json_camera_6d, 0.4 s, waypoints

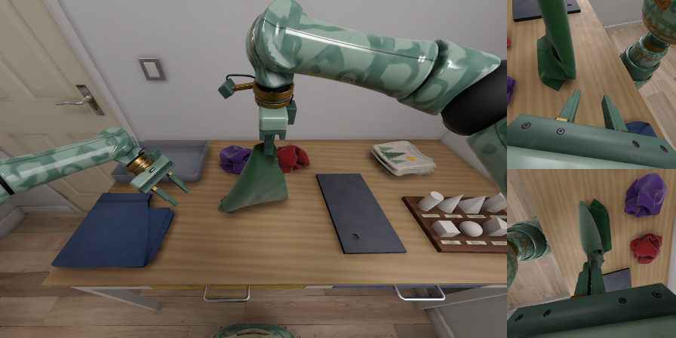R 34 -48 410, 0 64 77, 0 -77 64, 2. L -226 82 535, 63 69 35, -47 70 -54, 39. Base. Head 0 46. Camera 597, 0 -70 -72
{"right": {"position": [0.034, -0.048, 0.410], "rotation": [-1.000, 0.002, 0.000, -0.001, -0.772, 0.636], "gripper": 0.002}, "left": {"position": [-0.226, 0.082, 0.535], "rotation": [0.619, -0.174, -0.766, -0.470, 0.699, -0.539], "gripper": 0.039}, "base": [0.000, 0.000, 0.000], "head": [-0.001, 0.800]}

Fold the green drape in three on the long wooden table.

{"right": {"position": [0.026, -0.085, 0.377], "rotation": [-1.000, 0.002, 0.000, -0.001, -0.774, 0.633], "gripper": 0.000}, "left": {"position": [-0.230, 0.073, 0.527], "rotation": [0.555, -0.416, -0.721, -0.246, 0.745, -0.620], "gripper": 0.039}, "base": [0.000, 0.000, 0.000], "head": [-0.005, 0.800]}
